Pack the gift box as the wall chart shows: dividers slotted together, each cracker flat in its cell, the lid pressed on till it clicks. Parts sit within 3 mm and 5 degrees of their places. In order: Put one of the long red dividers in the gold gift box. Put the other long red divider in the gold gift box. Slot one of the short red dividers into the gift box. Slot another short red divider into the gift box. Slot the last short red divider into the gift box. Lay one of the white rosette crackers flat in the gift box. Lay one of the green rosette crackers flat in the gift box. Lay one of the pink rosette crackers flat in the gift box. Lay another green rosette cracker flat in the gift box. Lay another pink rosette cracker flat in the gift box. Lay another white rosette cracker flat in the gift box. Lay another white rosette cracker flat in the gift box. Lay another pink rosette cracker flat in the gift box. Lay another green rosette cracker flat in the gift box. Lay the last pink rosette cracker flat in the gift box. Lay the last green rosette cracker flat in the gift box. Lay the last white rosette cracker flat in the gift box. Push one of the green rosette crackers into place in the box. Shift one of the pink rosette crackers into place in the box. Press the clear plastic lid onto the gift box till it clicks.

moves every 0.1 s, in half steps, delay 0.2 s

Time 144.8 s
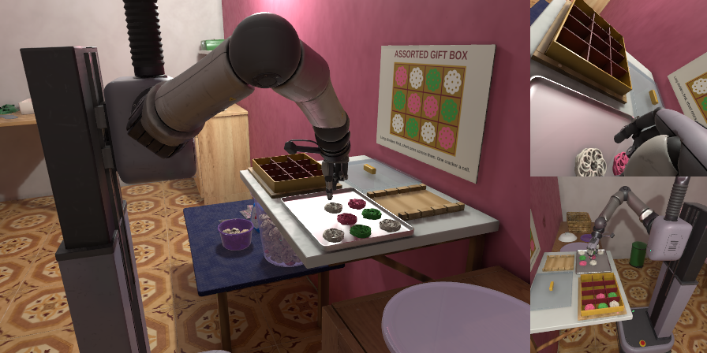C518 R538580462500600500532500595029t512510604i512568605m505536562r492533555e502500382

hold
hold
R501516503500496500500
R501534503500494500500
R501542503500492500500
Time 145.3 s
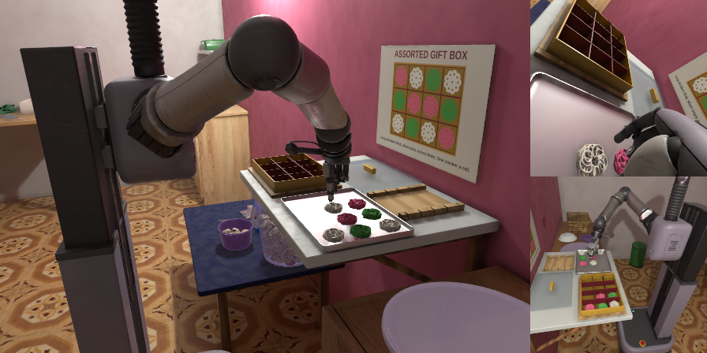C518 R538580462500600500532500595029t512510604i512568605m505536562r492533555e502501382

R501540503
R501528503
R499518502
R499508502
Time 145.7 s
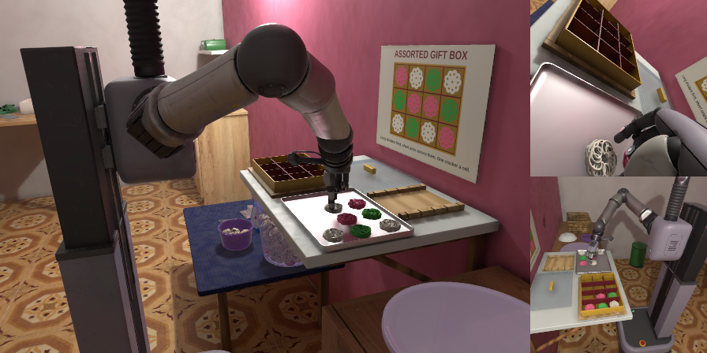C518 R538586462500600500528500596029t512510604i512568605m505536562r492533555e505503383

hold
hold
Rt500504500i500496500
Rt500505500i500495500
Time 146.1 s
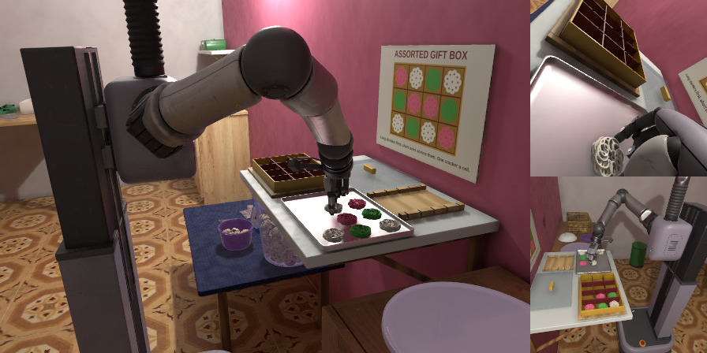C518 R538588462500600500528500596029t512510604i512568605m505536562r492533555e506504384

Ri500495500
Rt500501500i500499500
Rt501504500i501496500m500500499r500500499
Rm500500498r500500498
Rm500500497
R499486502t500505499i500495499m500500497r500500498
R499470502500502500500
R498448504m500500498r500501498e480492481
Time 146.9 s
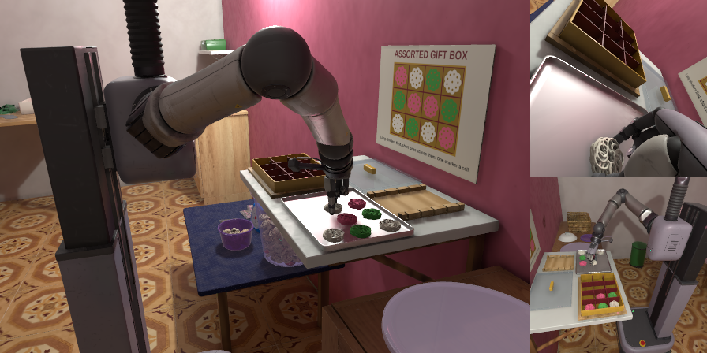C518 R538588463500600500528500596024t513513605i513564605m505536561r492534554e506504384

R496436509500504500500e478484485
R493436537500506500500e493466514
R489448568500508500500
R485466602500508500500
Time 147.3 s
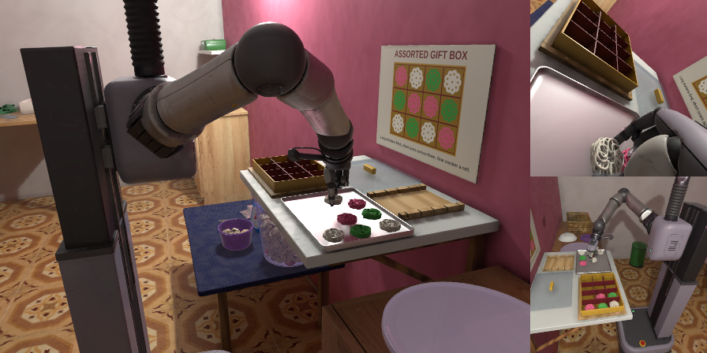C518 R538582463500600500529500596024t512513604i512564605m505536558r492534551e503502382

R485484622500510500500
R483494630500510500500
R480498631500510500500e504430674
R480498631500508500500
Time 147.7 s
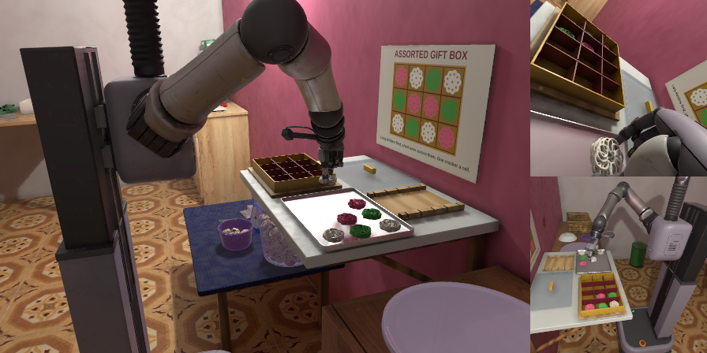C518 R537575477500600500534500594024t512513604i512564605m505536558r492535551e506491396

R480500631500508500500
R482500632501510498500
R480500631503510499500
R482500627503510499500
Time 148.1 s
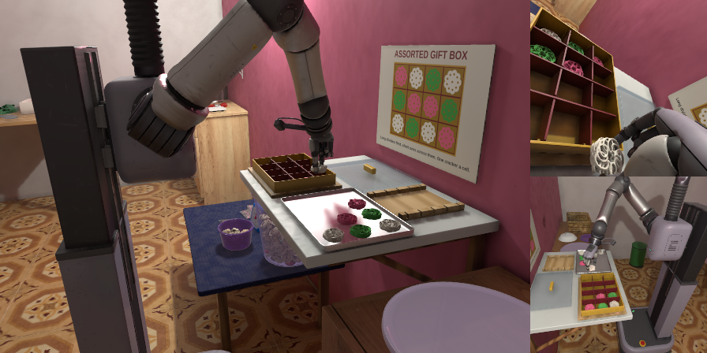C518 R534575498500600499539501592024t512513604i512564605m505536558r492535551e506482424

R482502623502508501500
R485506607500508500500
R485512593500506500500
R489512573501506498500e489526559
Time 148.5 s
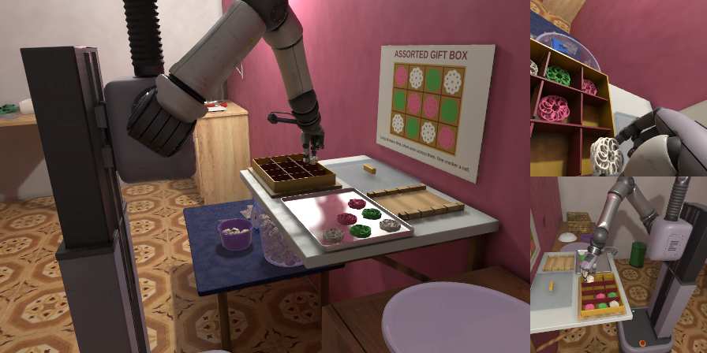C518 R531575520500600500544500590024t512513604i512564605m505536558r492535551e502482446

R491512554
R496508531
hold
hold
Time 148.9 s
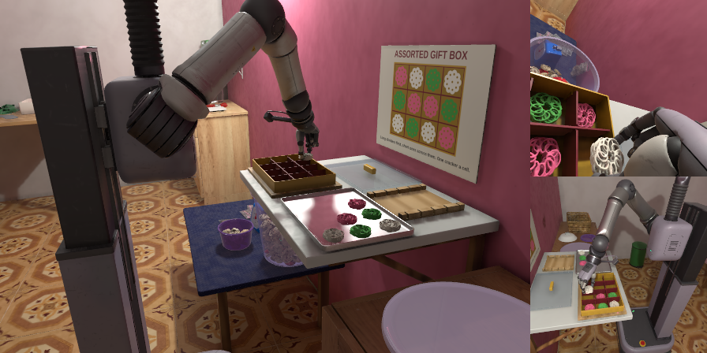C518 R529577534500600500547500588024t512513604i512564605m505536558r492535551e501487457

hold
hold
Re511506492
Re525514481
Re539524470
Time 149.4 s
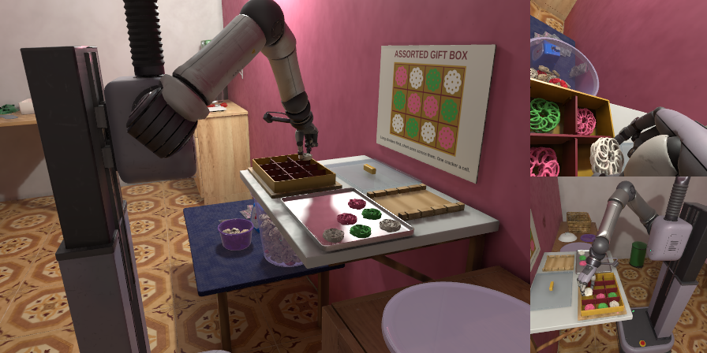C518 R528578536500600500547500588024t512513604i512564605m505536558r492535551e501488459

R500498500e546532465
R500500500e548538466
R499508502e536532477
R499518502e518524495
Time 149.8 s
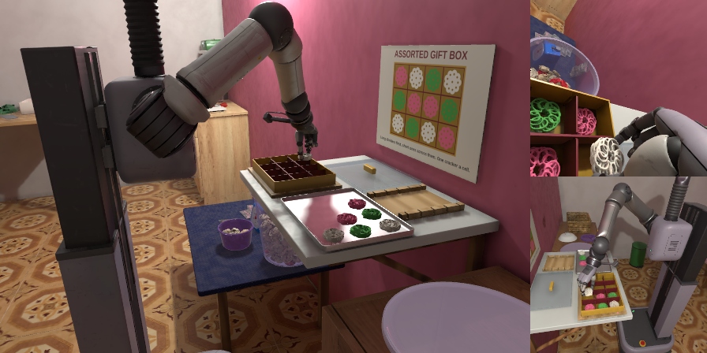C518 R528578536500600500547500588024t512513604i512564605m505536558r492535551e508493453

R497526501e505516509
R497530501e500512513
R498526499e501510512
R500520500t500504500i501497500
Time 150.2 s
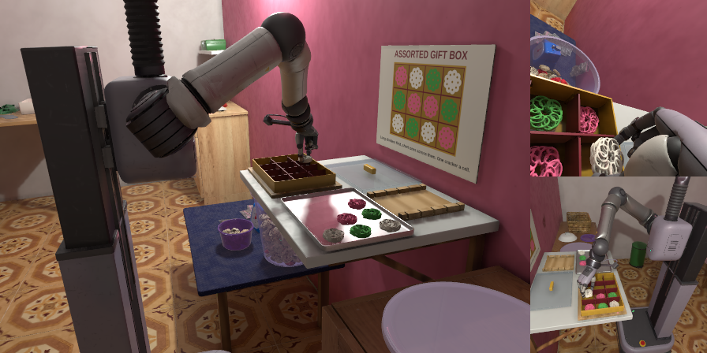C518 R528580536500600500547500588024t512513604i512564605m505536558r492535551e510496453

Rt500501500i500499500
Rt500499500i500501500
Rt500498500i500502500
R498498499
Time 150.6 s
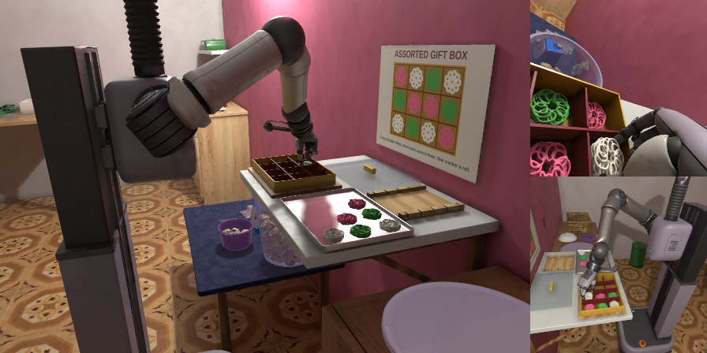C518 R528584536500600500547500588025t512513604i512564605m505536558r492535551e510497454

R498492499
R498484499t500498500i500501500
R497474501t500499500i500502500m500500501
R497468496m500500502r500500502
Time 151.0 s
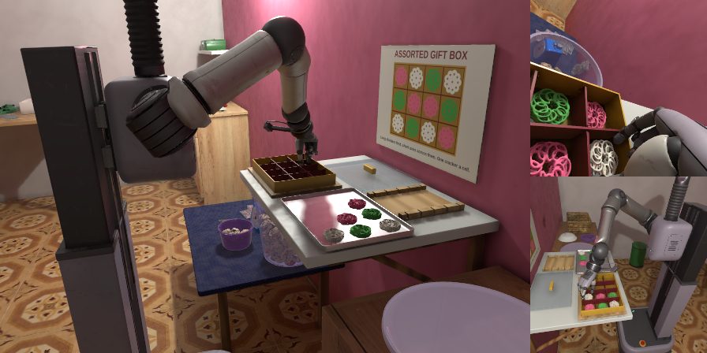C518 R528584536500600500547500588027t512511604i513566605m505536558r492535551e510497454

R500462482m500500503r500499503
R500460460m500500503r500499503
R501470429r500500502
R501482402m500500502e498458423
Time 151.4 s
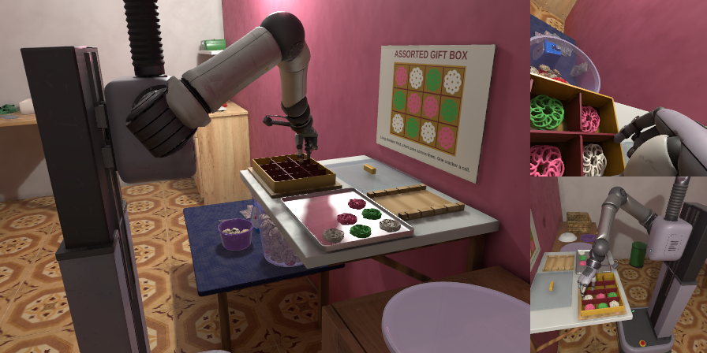C518 R528579535500600500547500588029t512511604i513568605m505536560r492534553e510494452

R503494381r500500501e499462408
R501498371e499468394
R501500367e496476386
R500500364
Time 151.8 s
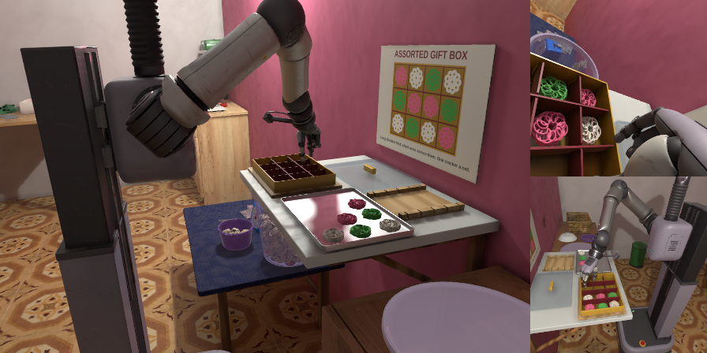C518 R529575518501600500547499588029t512511604i513568605m505536562r492534555e509486436

R500500364
R502500365
R502500365
R502500365
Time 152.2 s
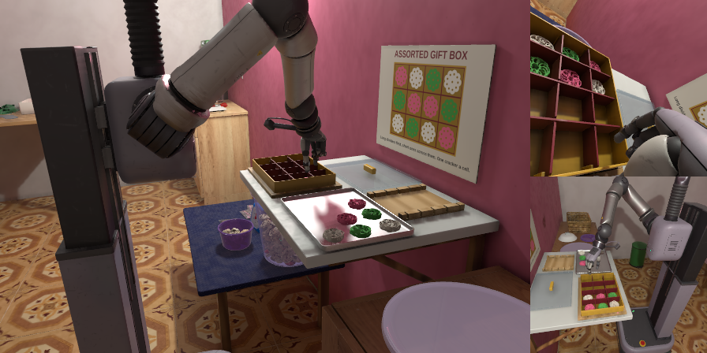C518 R530575498500600501547499588029t512511604i513568605m505536562r492534555e508484420

R501500367e433464431
R501502367e421440479
R503500368e418426522
R504500366
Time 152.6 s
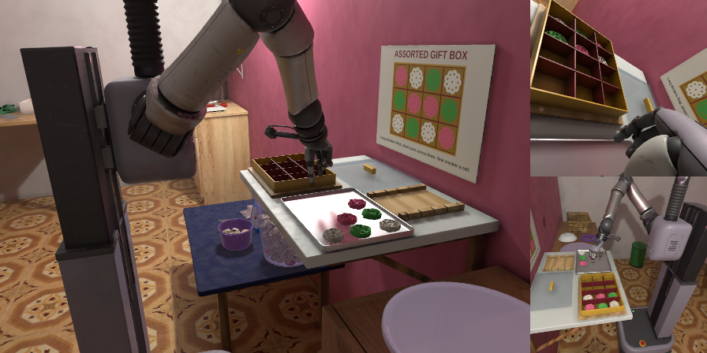C518 R530575472500600501547499588029t512511604i513568605m505536562r492534555e497479401

R506498367
R506502371
R506510385
R506518402e495506479
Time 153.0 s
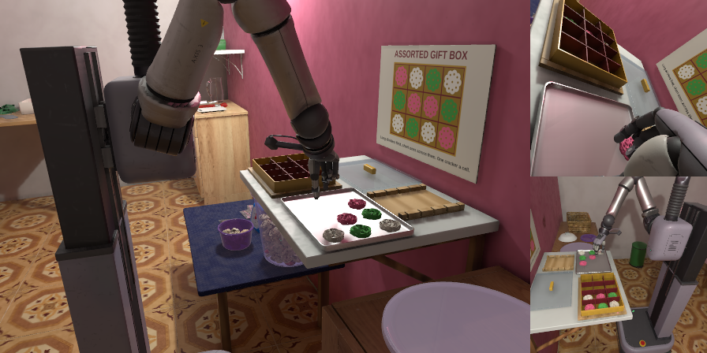C518 R530576450500600501547499588029t512511604i513568605m505536562r492534555e487470405

R504522424
R502520445
R501514467
R500506487
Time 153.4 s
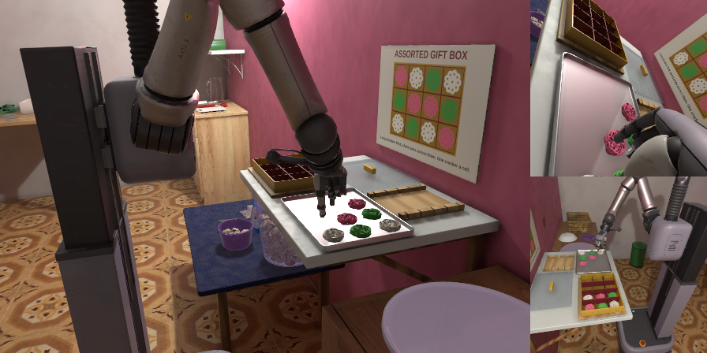C518 R531579434500600501547499588029t512511604i513568605m505536562r492534555e486472401

hold
hold
hold
hold
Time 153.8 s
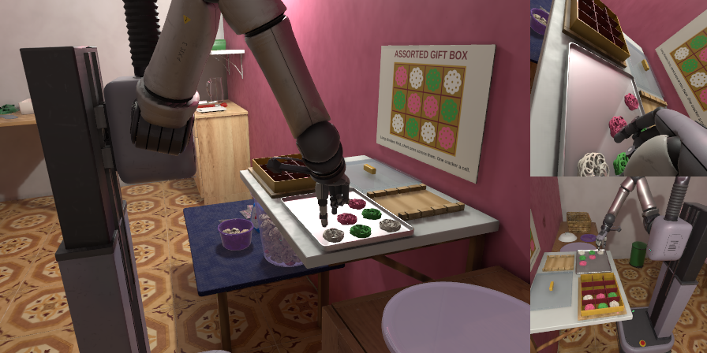C518 R531580431500600500547500588029t512511604i513568605m505536562r492534555e487472400

hold
R500498504
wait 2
R499500502
hold
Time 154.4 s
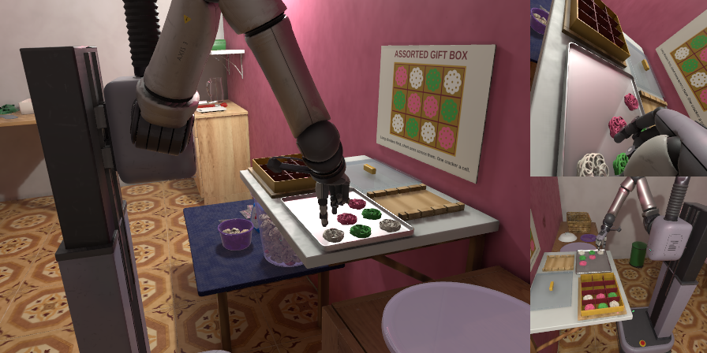C518 R531580431500600500547500588029t512511604i513568605m505536562r492534555e487472400

hold
R504516493500498500500
R508532484500494500500
R508542484
R505540489500496500500
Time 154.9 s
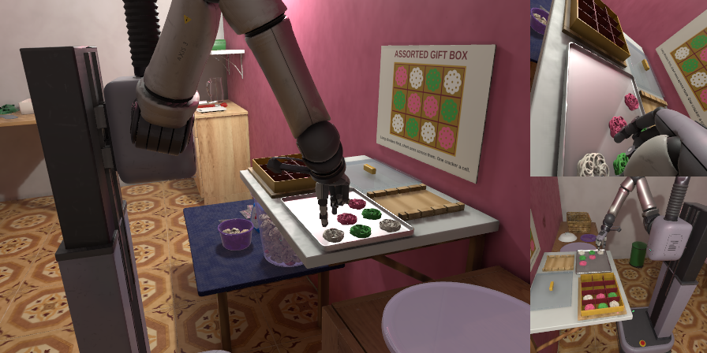C518 R531580431500600500547500588029t512511604i513568605m505536562r492534555e487473400

R501528498
R499518502
hold
hold
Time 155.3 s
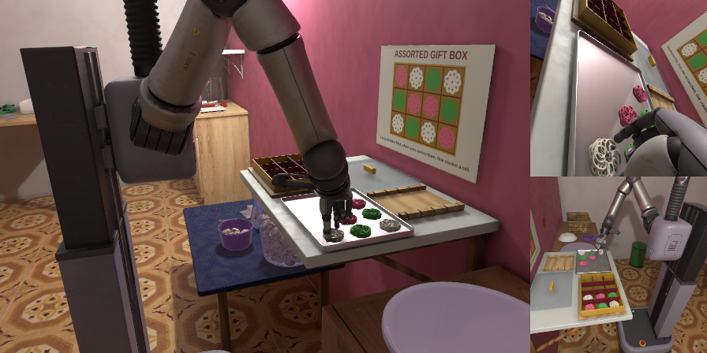C518 R533588428500600500545500589029t512511604i513568605m505536562r492534555e492479395

R499500502
Rt500504500i500496500
Rt500505500i500495500
Rt500505500i500495500
Rt500501500i500499500
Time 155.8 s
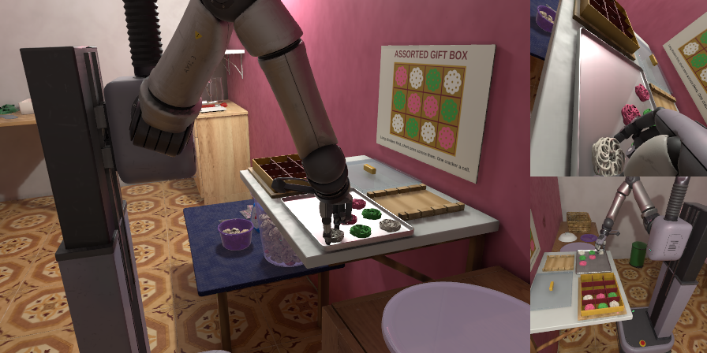C518 R533588429500600500545500589025t512513605i512565605m505536562r492534555e493479394

Rt501504500i501496500m500500498r500500499
Rr500500498
R499496502i501495500m500500497
R499484502t500505499r500500498
R499468502i500495499m500500498r500500498
R498446504m500500498e470458543
R496432512e458450553
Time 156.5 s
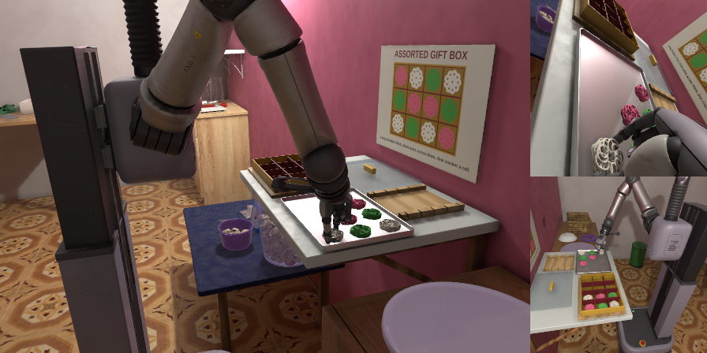C518 R533587429500600500545500589024t513514605i513564606m505536559r492534553e492477396

R487436540e456454552
R476450575r500501499e463464544
R465472608e477480524
R461486624500502500500e494496499
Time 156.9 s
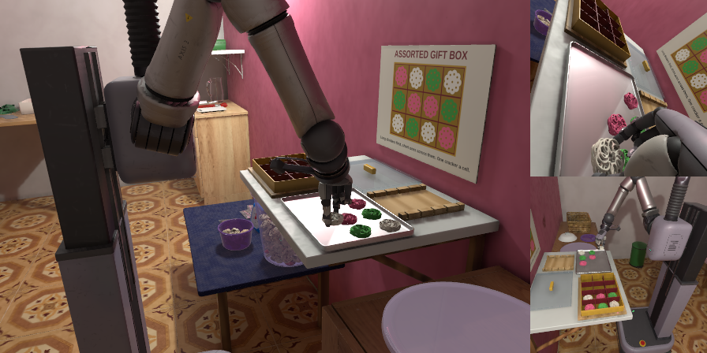C518 R531577432500600500545500589024t512514604i513564605m505536558r492534552e485470405

R460496625e513518469
R459500625e541556417
R457502624499500502500e571598392
R460498625e590608422
